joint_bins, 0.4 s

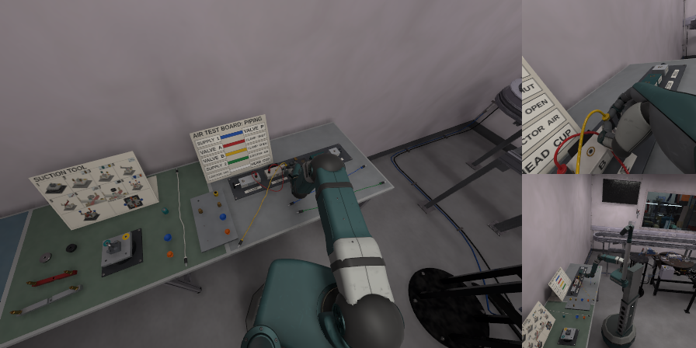R joints -20 82 84 -52 70, 686 272 944, 41 76 -51, 88 -48 0, 1, tips 18 36 106, 19 58 108, 7 46 62. Torso joints 876. Base. Head 18 55. Camera 9 196 1817, 55 18 -82, 31 -95 0

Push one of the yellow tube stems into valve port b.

128 129 126 129 128 0 128 123 131 127 131 132 128 128 127 128 128 128 128 128 128
